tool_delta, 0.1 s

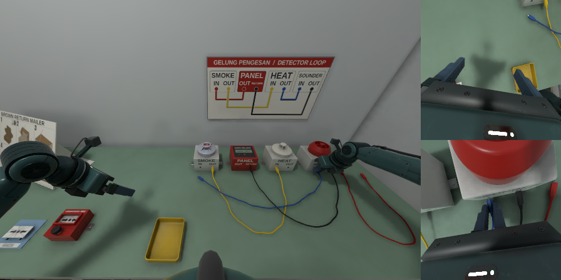R 520 505 474, 1 91 41, 100 -1 0, 12. L -294 367 280, 20 89 42, 90 0 -43, 110. Base. Head 0 35. Camera 544, 0 57 82, 100 0 0

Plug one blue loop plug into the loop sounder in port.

R513500506500502500488 L501500501500500500500 B500500500 E500500
